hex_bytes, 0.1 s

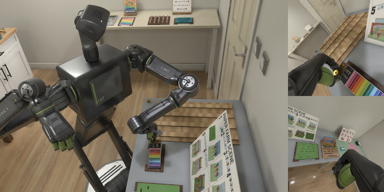R -295 649 565, 0 100 0, 69 0 -72, 0, tips 21 44 80, 18 46 124, 6 44 74, -10 40 66, -22 38 60. L -32 998 884, 0 100 -1, -45 0 -89, 10, tips 16 -35 124, 23 -57 125, 6 -63 126, -10 -43 56, -22 -42 51. Base. Camera 1069, -5 63 78, 100 7 0

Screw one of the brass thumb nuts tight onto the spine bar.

800800800800800800FFF8008008008008008008008008008008008008008008007FA8028017FF800AB8FFF800800800800800800800800800800800800800800800800800800
